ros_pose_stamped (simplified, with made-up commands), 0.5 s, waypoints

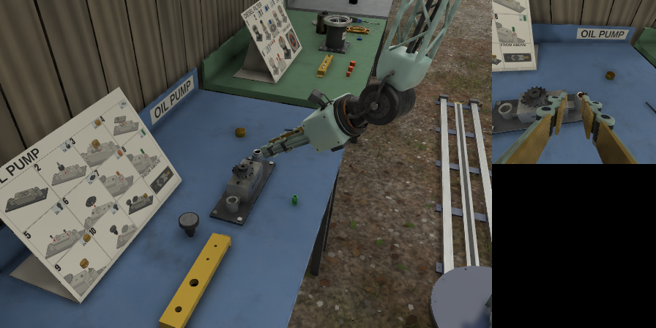R 814 216 117, 74 -22 -64, -29 -96 0, 30. Camera 582 1038 700, 28 -75 -60, -94 -35 -1
pose: {position: {x: 0.8145, y: 0.2157, z: 0.1167}, orientation: {x: 0.896, y: -0.131, z: 0.421, w: 0.059}}
gripper: {position: 0.0298}

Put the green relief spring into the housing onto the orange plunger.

pose: {position: {x: 0.7095, y: 0.2894, z: 0.0827}, orientation: {x: 0.884, y: -0.078, z: 0.459, w: 0.041}}
